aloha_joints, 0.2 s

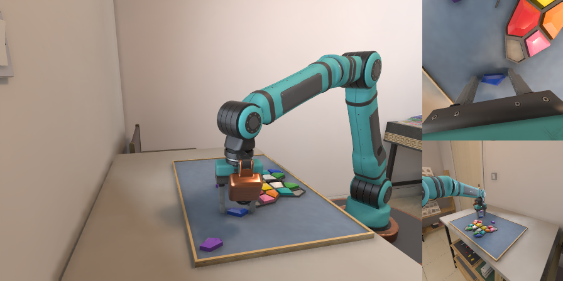R joints -18 24 83 0 73 -58, 841 256 27, 0 0 -100, -97 25 0, 66. Camera 1084 787 355, -30 -92 -26, -95 31 0
[-0.317, 0.410, 1.447, 0.000, 1.279, -1.005, 0.60]

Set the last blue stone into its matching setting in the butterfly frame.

[-0.318, 0.410, 1.448, -0.001, 1.280, -1.004, 0.25]
